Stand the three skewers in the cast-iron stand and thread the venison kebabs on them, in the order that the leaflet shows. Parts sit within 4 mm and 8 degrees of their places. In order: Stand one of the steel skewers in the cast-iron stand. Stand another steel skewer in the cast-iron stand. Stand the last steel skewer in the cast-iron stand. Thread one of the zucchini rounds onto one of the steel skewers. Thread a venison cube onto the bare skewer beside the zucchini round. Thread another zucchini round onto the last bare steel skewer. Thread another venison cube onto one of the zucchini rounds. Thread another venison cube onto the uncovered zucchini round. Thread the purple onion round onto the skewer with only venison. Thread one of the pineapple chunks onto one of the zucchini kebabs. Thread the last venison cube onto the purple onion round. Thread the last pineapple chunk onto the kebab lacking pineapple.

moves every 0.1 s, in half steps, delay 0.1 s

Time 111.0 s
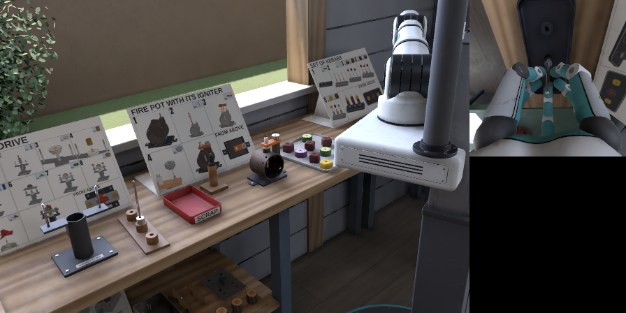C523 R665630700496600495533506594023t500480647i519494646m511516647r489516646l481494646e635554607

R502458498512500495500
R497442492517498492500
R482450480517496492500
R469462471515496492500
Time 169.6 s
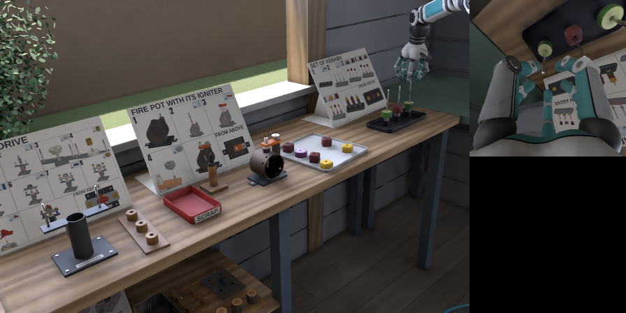C523 R678615710498598522428484567050t500467647i531490647m520527646r481527647l468490647e688532599

R446480459526494503500
R435486454529492505500
R424494445533490507500
R415502436533488509500
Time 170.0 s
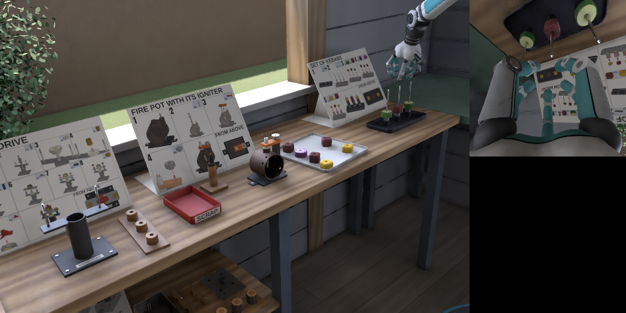C523 R664611701493591542425468558050t500467647i531490647m520526646r481527647l468490647e685513586

R411506435531488511500
R409510437519488508500
R409512439500488502500
R410516441490488501500
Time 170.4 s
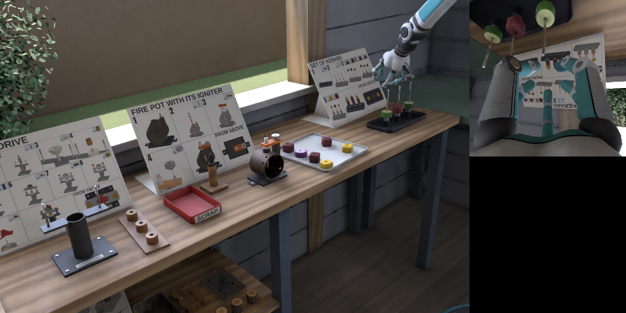C523 R644613688484581556423454544050t500467647i531490647m520526646r481527647l468490647e679502574

R410518441488486499500
R412522441488486499500
R412524443490486501500
R412526443494486503500
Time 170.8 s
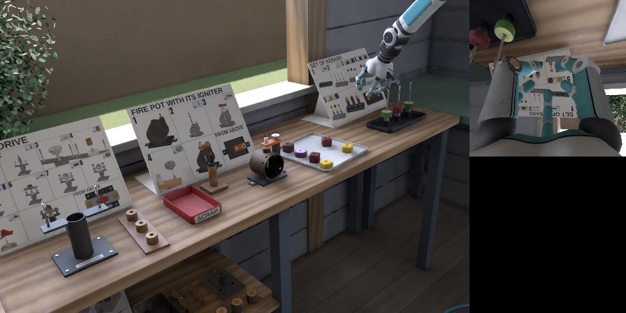C523 R624618675479586547418458540050t500467647i531490647m520526646r481527647l468490647e672502571

R414528442500486504500
R416532442500488504500
R416538444498488504500
R416542446494486499500
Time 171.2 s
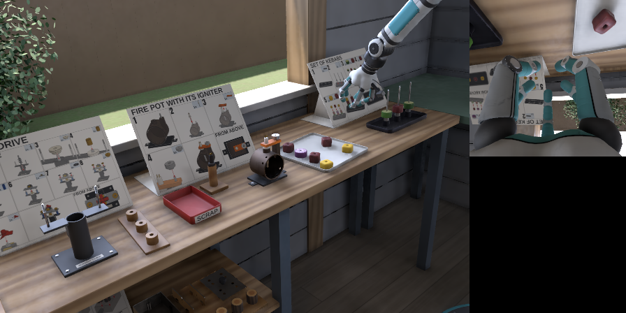C523 R604625663473586544416457532050t500467647i531490647m520526646r481527647l468490647e664504570

R418546448485486493500
R423554452479488488500
R429564455476490484500
R444566465476492484500
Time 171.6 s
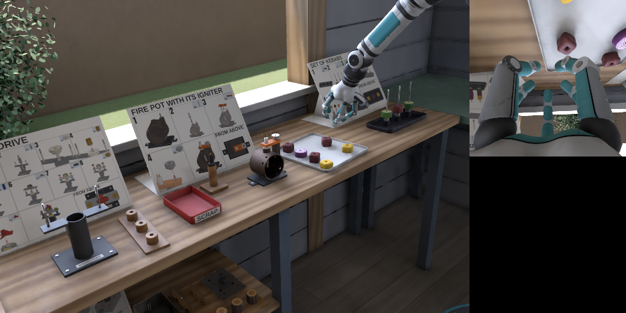C523 R586637651476592531410467528050t500467647i531490647m520526646r481527647l468490647e653512571

R464564478480496486500
R483544488487498491500
R495516494
hold
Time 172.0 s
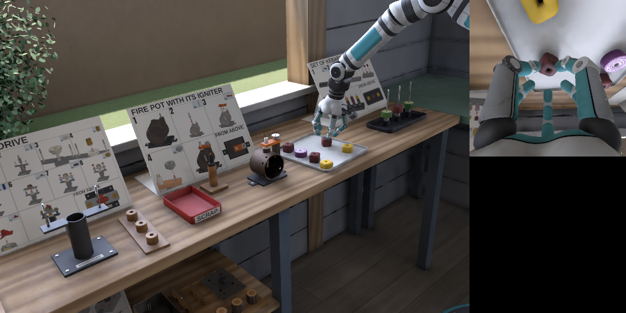C523 R579649647484597518407479529050t500467647i531490647m520526646r481527647l468490647e644525575

R504498500500500500500
R502498500
hold
R502500498
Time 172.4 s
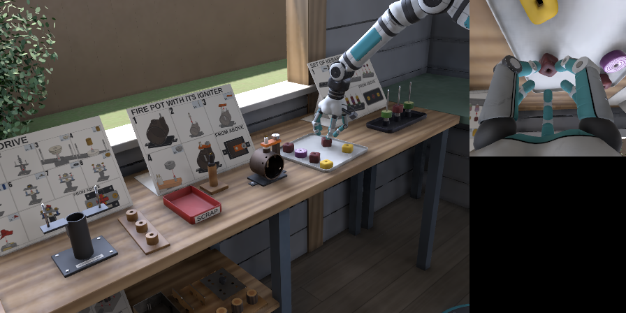C523 R579649647484597518407479529050t500467647i531490647m520526646r481527647l468490647e643525576

R503502494
R503514494
R502530496
R502534498
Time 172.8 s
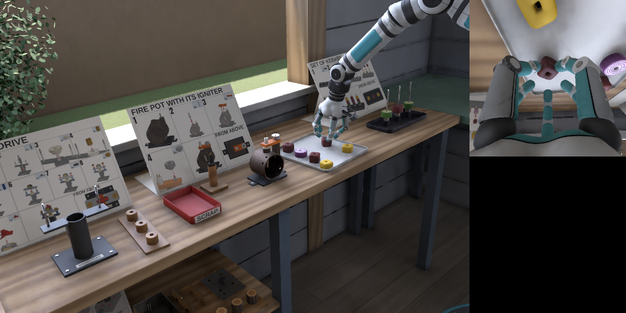C523 R579651646484597518407479529050t500467647i531490647m520526646r481527647l468490647e643526576

R500526500t500501500i499500500l501500500
R502516500t500504500i496501500m498498500r502497500l504501500
R502506500t500508500i493502500m496495500r504494500l507502500
R502502500t500510500i490503500m494492500r506491500l510503500
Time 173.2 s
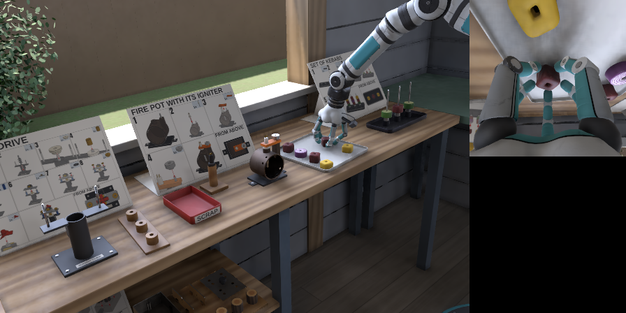C523 R579657646484597518407479529046t500470647i529490647m519526646r482526647l470490647e642529577

Rt500511500i489504500m493491500r507490500l511504500
Rt500506500i497501500m495494500r503495500l503501500
Rt500503498i494502497m498497498r503496497l505501497
Rt500507495i488503493m494492494r507491493l511503493
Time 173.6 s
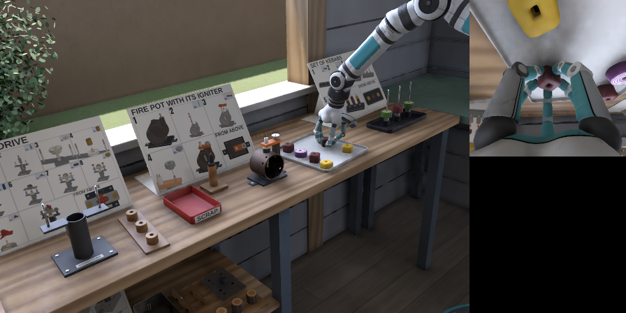C523 R579657646484597518407479529034t500477648i525492648m515521648r485521649l476492648e642530577

Rt500511493i483505491m491487491r510487491l516505491
Rr510487492
hold
Rr509489493l514503493
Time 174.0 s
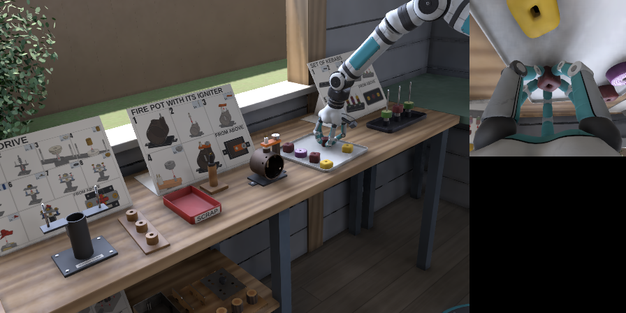C523 R579657646484597518407479529031t500477646i523493647m515520646r486519646l478493646e642530577

R504498500i484504492
Rl514503494
hold
hold
R502468500
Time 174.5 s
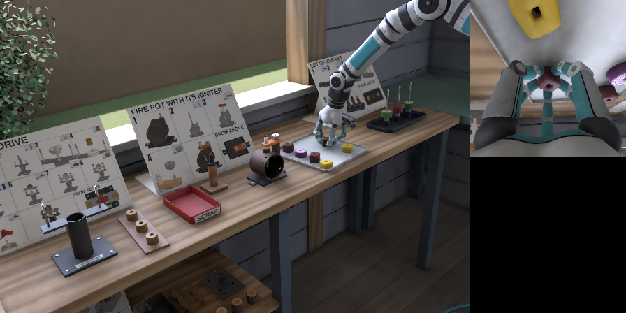C523 R579657646484597518407479529031t500477646i523493647m515520646r486519646l478493646e642530577

R504436502500502500500
R513412507500508500500
R523406512498514500500
R538408522498520498500
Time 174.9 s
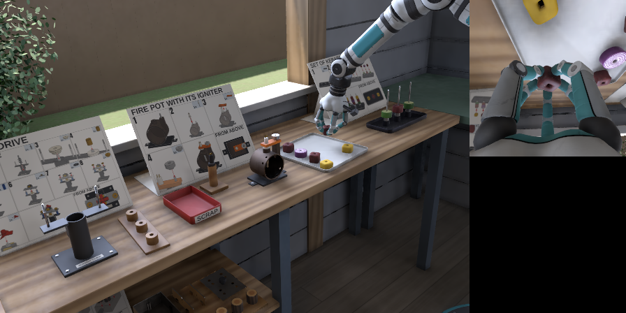C523 R581643647484597518408479533031t500477646i523493647m515520646r486519646l478493646e645523575

R553416531498524498500t500511495r509490494l514502494
R566428538498528500500
R572438541498530500500
R579446544498532498500
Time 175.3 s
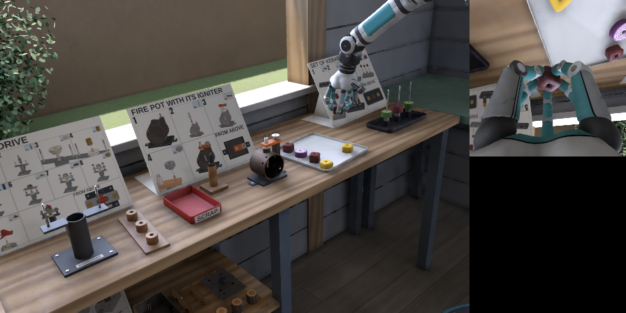C523 R593626654488597520416480551031t500477646i523492647m515520646r486519646l478493646e653513572

R581450546498534498500
R583456548498534498500
R583462548500534498500
R585468548500534500500
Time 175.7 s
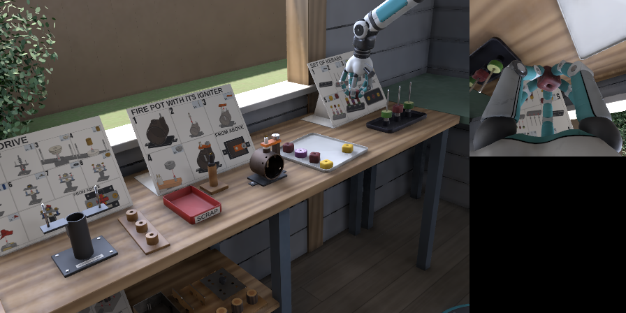C523 R611616664494598520432481571031t500477647i523492647m515520646r486519646l478493646e661509573

R587470549500534500500i484504491r510491494
R587474549500534498500
R587478549500534498500
R588484551500534500500
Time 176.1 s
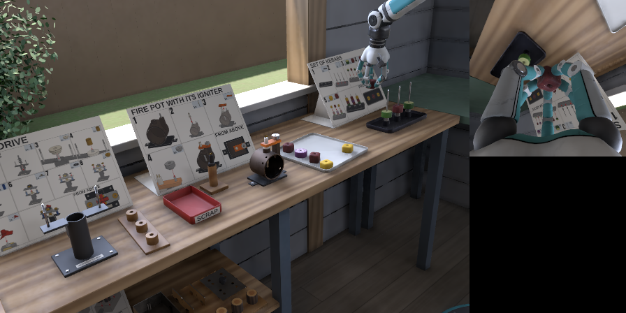C523 R631610676500598521452482586031t500477646i523492647m515520646r486519646l478493646e668508576

R587488549500532500500
R574498541500526498500
R557506530500518498500
R532506515500510500500
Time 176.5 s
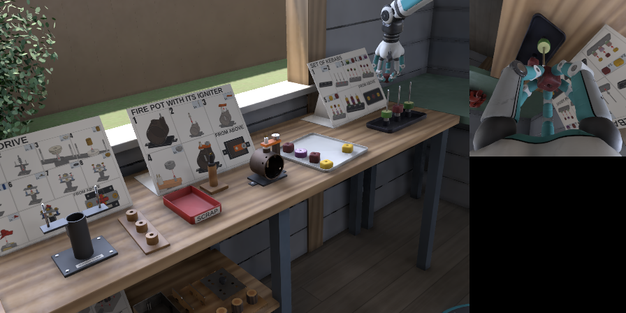C523 R648609686505598520472482594031t500477646i523492646m515520646r486519646l478493646e674511582

hold
Rm492487493r509491495l514501494
hold
R500498498
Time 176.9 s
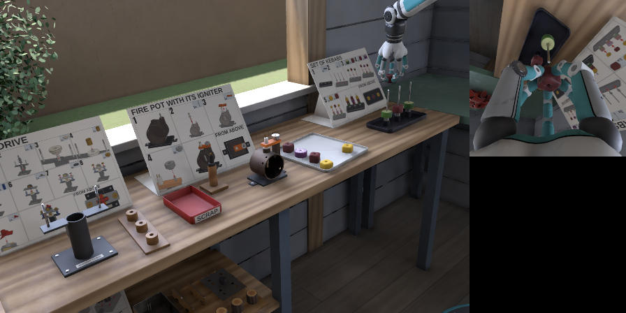C523 R651610687505598519475482595031t500477647i523492646m515520646r486519646l478492646e675513584

hold
R500510498
R498532498
R498540498
R500528498
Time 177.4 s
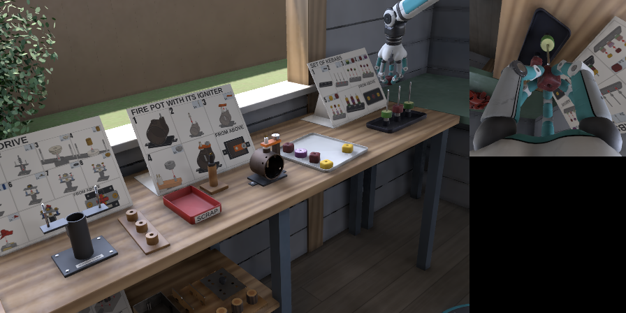C523 R650613687505598519475482595031t500477647i523492647m515520646r486519646l478492646e675514585

R500514498
R502512498
R502528498
R500554498
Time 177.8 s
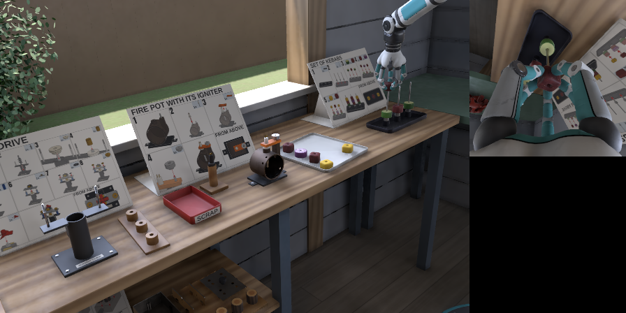C523 R650618688505598519475482595031t500477647i523492647m515520646r486519646l478492646e674516586

R500572498
R502576498
R502562496
R502540496
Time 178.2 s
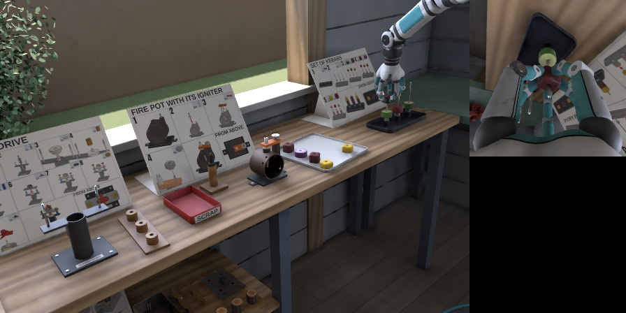C523 R650633688505598519475483595031t500477647i523492647m515519646r486519646l478492646e673522590

R500522498t500506497i491502496m496493496r505496497l507501497
R500510498t500499500i499500500m500499500r500499500l501500500
R500504498i501500500m500501500r500501500l499500500
Rm500501500r500501500
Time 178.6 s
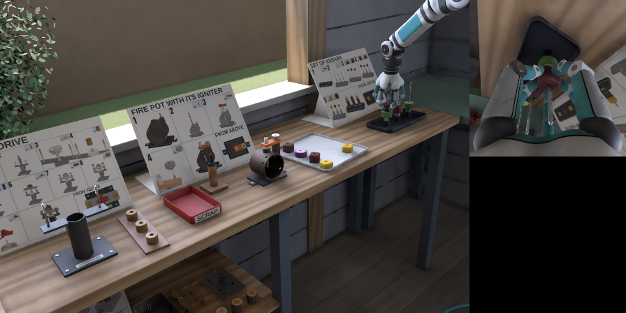C523 R650640688505598519475482595033t500476647i524492647m516520646r486519646l477492647e673525592

Rt500500499i500500499r500501499l499500499
Rt500499500i500500499m500501500r500501500
Rt500495500i504499500m503504500r497504500l496498500
Rt500491500i508498500m505508500r495508500l492497500
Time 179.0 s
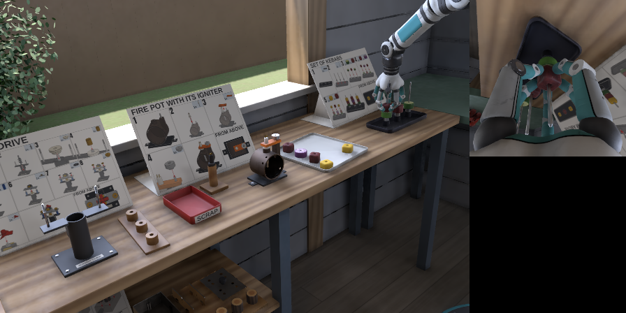C523 R650640688505598520475482595036t500474647i526491647m516521647r485521646l475492646e672525592

Rt500493500m504506500r496506500
R500496496i503499500m502503500l496499500
Rr499501500
Rm499500500
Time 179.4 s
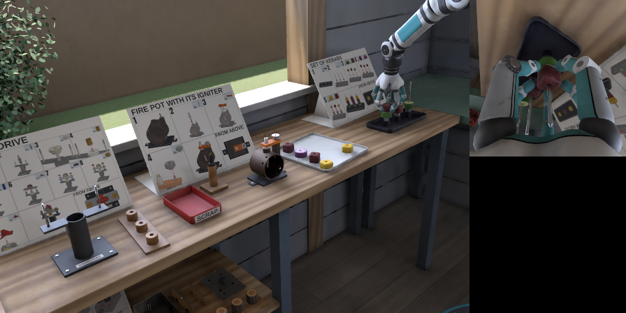C523 R650640688505598520475482595051t500467647i533490647m520528647r481527646l468489646e672525592

hold
hold
R502466498t500501500m500499500r500499500
R502430498m500499500
R502404496
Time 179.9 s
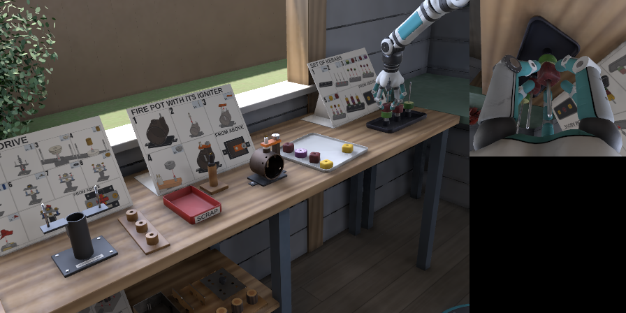C523 R650635688505598520475482595051t500467647i532490647m520527647r480527646l468490646e673524591

R495400490502500500500
R471418471513494507500
R446446447525486512500
R431472431532482517500
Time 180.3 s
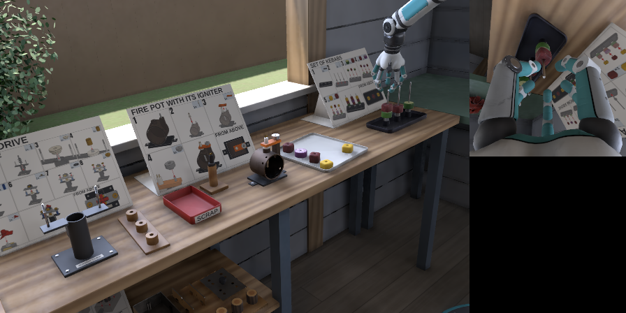C523 R646617684501596527473475593050t500467647i532490647m520527646r480526646l468490646e674512583

R424492425534480519500
R422504423530480519500
R420508424522480516500
R420510428507480509500
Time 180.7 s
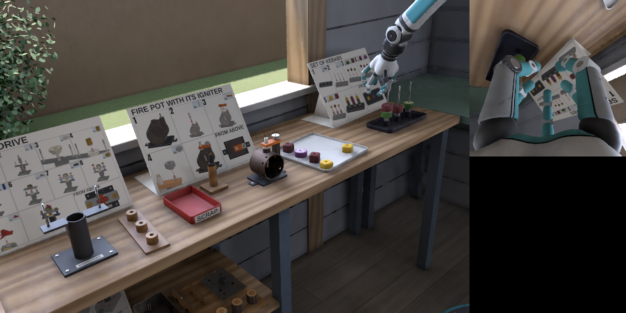C523 R628615668483586547465450579050t500467647i532490647m520527646r480526646l468490646e673499567

R421512430492478501500
R421514430486478497500
R420514428485480495500
R420516428490480497500
